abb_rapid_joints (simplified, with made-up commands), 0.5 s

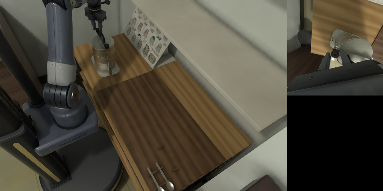R joints -51 36 71 1 73 -159, 375 395 213, -1 1 -100, 50 -87 -2, 33. Torso joints 453. Base. Camera 69 -564 907, 35 48 -80, 86 -51 7
MoveAbsJ [-51.0,35.9,70.6,0.8,73.0,-159.0], v10, fine, tool0;
g_MoveTo 32.9;
Set_torso [453.4];
Set_base [0.0,0.0,0.0];

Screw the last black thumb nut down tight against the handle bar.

MoveAbsJ [-51.0,35.8,70.7,0.8,72.8,-159.3], v10, fine, tool0;
g_MoveTo 0.8;
